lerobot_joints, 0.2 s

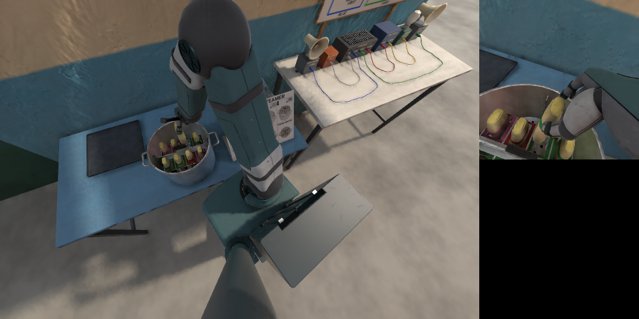R joints -9 19 135 -15 40, 526 107 264, 11 41 -91, 93 -37 -5, 25, tips 16 19 124, 15 73 125, 6 45 65. Torso joints 721. Base. Head -36 66. Camera -12 138 890, 33 -24 -91, -59 -81 0
{"j1.pos": -9.0, "j2.pos": 18.9, "j3.pos": 134.8, "j4.pos": -14.8, "j5.pos": 39.7, "grip.pos": 26, "thumb_x.pos": 15.8, "thumb_y.pos": 18.6, "thumb_z.pos": 124.0, "index_x.pos": 15.1, "index_y.pos": 73.5, "index_z.pos": 125.1, "middle_x.pos": 6.5, "middle_y.pos": 44.6, "middle_z.pos": 65.4, "t1.pos": 721.1, "forward.pos": 0.0, "left.pos": 0.0, "turn_left.pos": 0.0, "pan.pos": -36.1, "tilt.pos": 65.9}

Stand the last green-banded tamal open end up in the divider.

{"j1.pos": -9.2, "j2.pos": 19.8, "j3.pos": 133.1, "j4.pos": -11.9, "j5.pos": 33.7, "grip.pos": 11, "thumb_x.pos": 16.6, "thumb_y.pos": 24.6, "thumb_z.pos": 123.1, "index_x.pos": 15.7, "index_y.pos": 67.8, "index_z.pos": 124.2, "middle_x.pos": 6.5, "middle_y.pos": 44.7, "middle_z.pos": 65.4, "t1.pos": 721.1, "forward.pos": 0.0, "left.pos": 0.0, "turn_left.pos": 0.0, "pan.pos": -36.0, "tilt.pos": 65.9}
